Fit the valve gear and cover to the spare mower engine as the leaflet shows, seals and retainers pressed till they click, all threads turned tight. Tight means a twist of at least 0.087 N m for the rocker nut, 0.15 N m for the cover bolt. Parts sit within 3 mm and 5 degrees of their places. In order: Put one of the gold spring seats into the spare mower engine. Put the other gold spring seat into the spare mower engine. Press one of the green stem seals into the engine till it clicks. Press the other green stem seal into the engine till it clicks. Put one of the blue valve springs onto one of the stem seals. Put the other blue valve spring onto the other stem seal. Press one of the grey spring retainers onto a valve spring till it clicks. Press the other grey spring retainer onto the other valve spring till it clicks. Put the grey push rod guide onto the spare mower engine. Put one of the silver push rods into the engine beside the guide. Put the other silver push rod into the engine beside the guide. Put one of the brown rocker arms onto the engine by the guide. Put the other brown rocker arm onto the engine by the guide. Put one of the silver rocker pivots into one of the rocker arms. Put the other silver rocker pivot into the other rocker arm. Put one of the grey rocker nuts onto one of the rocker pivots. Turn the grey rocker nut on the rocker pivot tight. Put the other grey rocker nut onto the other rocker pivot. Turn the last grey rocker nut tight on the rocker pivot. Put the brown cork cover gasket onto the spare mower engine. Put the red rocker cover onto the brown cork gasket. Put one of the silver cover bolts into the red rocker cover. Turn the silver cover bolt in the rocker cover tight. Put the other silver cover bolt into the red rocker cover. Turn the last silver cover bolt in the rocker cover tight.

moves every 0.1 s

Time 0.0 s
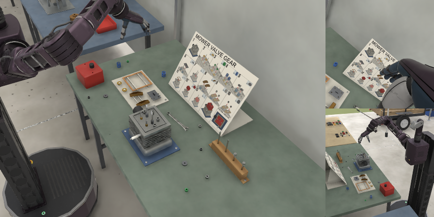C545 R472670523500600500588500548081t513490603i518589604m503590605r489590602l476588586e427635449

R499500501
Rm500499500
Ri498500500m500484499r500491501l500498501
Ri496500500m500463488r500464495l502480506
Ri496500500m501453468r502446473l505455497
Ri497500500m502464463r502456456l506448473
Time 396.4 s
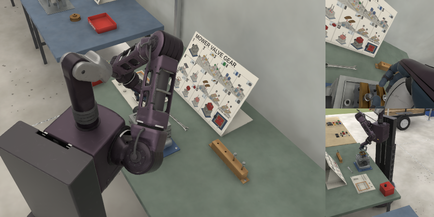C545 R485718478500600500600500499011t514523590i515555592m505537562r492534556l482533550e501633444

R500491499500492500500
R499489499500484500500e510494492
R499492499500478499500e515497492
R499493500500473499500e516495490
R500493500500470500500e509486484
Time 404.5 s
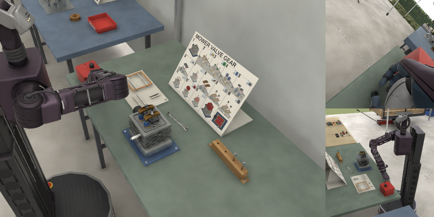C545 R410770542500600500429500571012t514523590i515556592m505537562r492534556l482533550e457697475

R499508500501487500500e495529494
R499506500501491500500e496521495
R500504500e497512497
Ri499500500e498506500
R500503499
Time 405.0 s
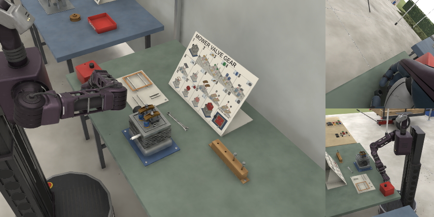C545 R409772542499600501421499561012t514523590i515556591m505537562r492534556l482533550e456706473

Ri499501501
hold
hold
R501501499
R502499499t500504501i500496502e501504497
Ri500496501
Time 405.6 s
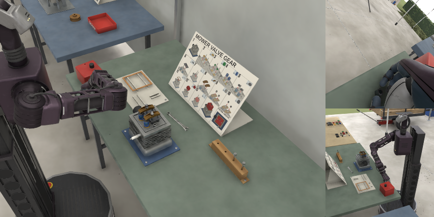C545 R410772542499600501421499561012t514523590i514556591m505537562r492534556l482533550e456707472

R501500499t500504500i500495500
Rt500503500i501495500
Ri500495500
Ri500495500
Rt500496500i500495500
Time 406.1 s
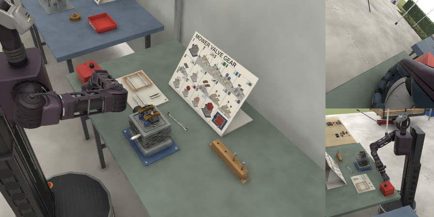C545 R410772541500600501421499562003t514528591i515549592m505537562r492534556l482533550e456707471

Rt500499499i500499499
Rt501503498i501498498m500500498r500500498l500500498
Rm500500497
R499499500t501505498i501497499r500500497l501500498
R499498500i500497499m500500497l501501498
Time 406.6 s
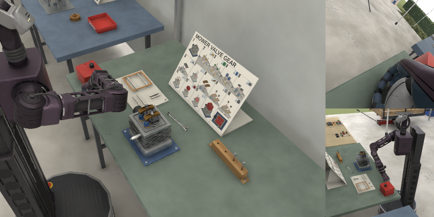C545 R410772541500600501421499562002t515528590i516547591m505537559r492534553l482533548e456707471

R499496500r500500498e499504499
R500494500i500496499m500500497r500500498l500500498e500505497
R499492500r500500498l500500498e500504497
R499489500t500504499m500500497r500500498e501501498
R499487500e501500498
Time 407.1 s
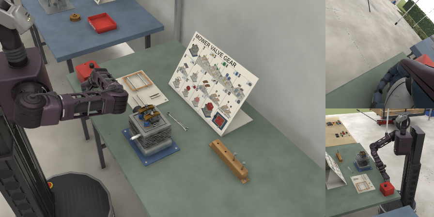C545 R410768541500600501421499562002t515528590i515547592m505537556r492534550l482534545e456708470

R500491500
R500496500i501496498r500501499l500501499
hold
hold
R507492493e505504490
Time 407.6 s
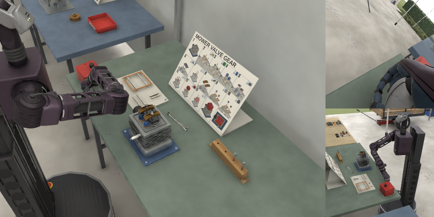C545 R410766541500600501421499561002t514528590i516547592m506537554r492535549l482535544e457708470

R516483485499501500500r499501499e510508478
R526474476500502500500e515509466
R533470470500503500500e519500461
R538467467500504500500
R539466465499504501500
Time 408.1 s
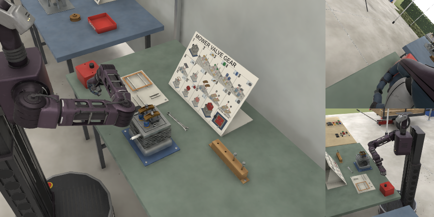C545 R421756532500600501423499564002t514528590i516547592m505537554r491536548l482535544e464709454

R538467465499504501500
R539467465500504501500
R539468465500504501500
R539468464499504501500
R539469465499504501500
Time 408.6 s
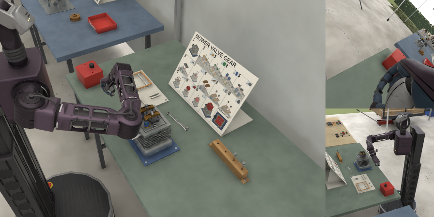C545 R440740514499600501428498569002t514528590i516547592m505537554r491536548l482535544e472700433

R540469464499504501500
R540471464500504501500e502475461
R540472464500504501500e501468464
R541473465500504501500e498467464
R540474464499504501500e496467469
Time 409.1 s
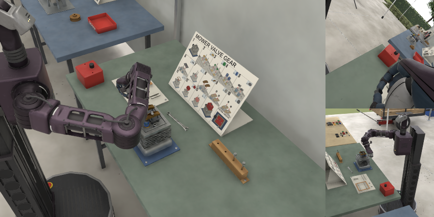C545 R463724495497600502433497575002t514528590i516547592m505537554r491536548l482535544e472688414

R542476463499504501500
R542479463500504501500
R541484463500504501500
R540491464499504500500
R532501471499503500500
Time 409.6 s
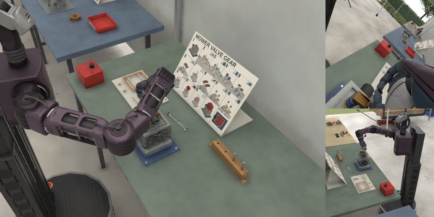C545 R482716478495600502438495579002t514528590i516547592m505537554r491536548l482535544e469682403

R523510480
R513515489
R506514495t502503499i501495497
R501509499
R499504500
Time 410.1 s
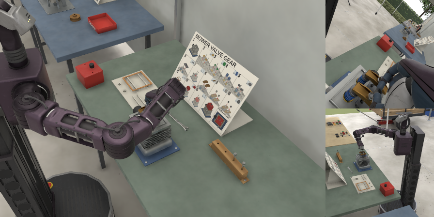C545 R491721470495600502440496580002t515528590i516546592m505537554r491536548l482535544e469683401

hold
hold
hold
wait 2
R498499502
R498499503
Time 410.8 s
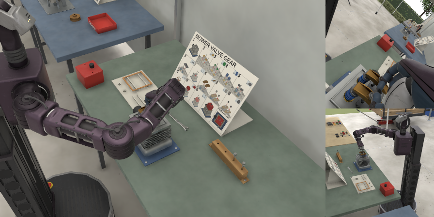C545 R490721470495600502440496580002t516528590i516546591m505537554r491536548l482535544e469683401

hold
R499499501
hold
hold
R499500501502501499500e499496496
R500501501503501498500e498494494
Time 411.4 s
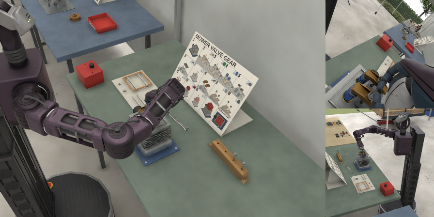C545 R491721471496600503441495580002t516528590i516546591m505537554r491536548l482535544e469682401

R499503501
R499505501
R499506501e500498498
R499505501t499504499e500495498
R499503500
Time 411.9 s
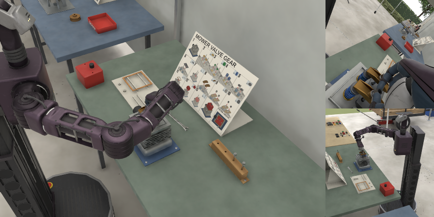C545 R491723471497600504441495580002t516528590i516546591m505537554r491536548l482535544e468681400

R498503500
R499502500
hold
hold
R499500501498500498500t501506498i501493496
R499500501496500496500t501508497i501492495m500501499r500500499l500500499
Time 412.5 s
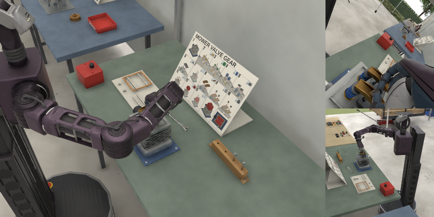C545 R491724471498600503441497580002t515528591i516546591m505537554r491536548l482535544e468680400

hold
R499500501498504498500t501509497i501491495r500501499e499488499
R500500501499523500500m500500499
R500500500500544500500
R500500499501555500500e481487466
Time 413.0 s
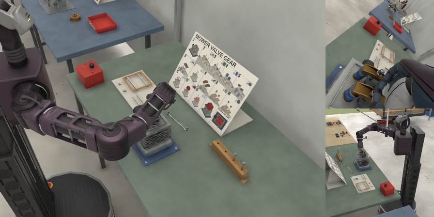C545 R491724471501600499466501594002t515528591i516546591m506538553r491536547l482535543e466676395

R500501499501555500500
R499501499500552500500
R499501500500550500500e491479491
R498501500501548500500
R498501500501549500500e501487506
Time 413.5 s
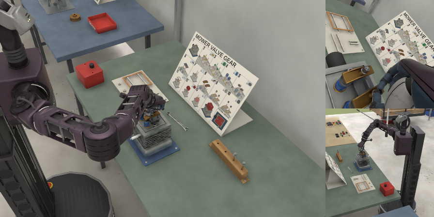C545 R491724470500600499550500587002t515528591i516546592m506538553r491536547l482535543e460667387

R498500500501550500500
R498500500500554499500
R498500501500558499500e517488538
R497500502500560500500e515468553
R497500502500561500500e509454566
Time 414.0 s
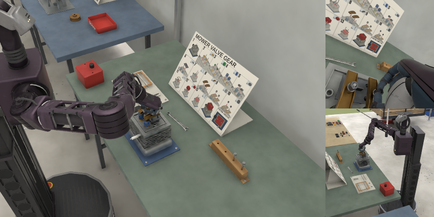C545 R491724469499600501600501503000t514529591i516546592m506538553r491536547l482535543e466660401

R498499501499562499500e501451573
R498499500499562499500e494457575
R498499501499563499500e490466572
R498499501499561500500t503507497e488477564
R498498502499546500500t501503499i501496498e490488546
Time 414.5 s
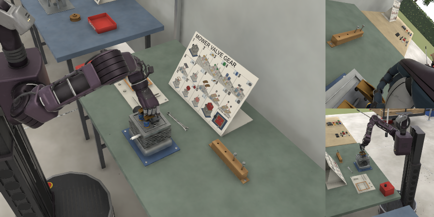C545 R490725469500600501562501422000t514529591i516546592m506538553r491536547l482535543e463641434

R498498502499523500500t500499500i500501500
Rt500497500i500502500
Rt500495500i499504499
Rt500494500i499507499m500499503r500500501l500499502
Rt500497500m500499506r500497503l500499503
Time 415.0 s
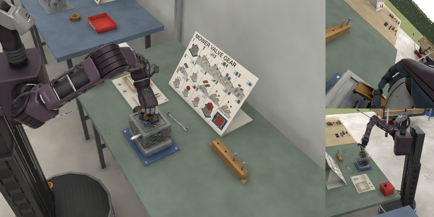C545 R490724469500600500545500411008t514524591i515551591m506537553r491536548l482534543e462640439

R499500501t501500499m500498506r500499503
Rt501502500m500500505r500499505l501499504
R500500500500484499500m500500504r500499504
R500500500500462499500r500499504l501500503
R499499500500446500500m500500502e494488470
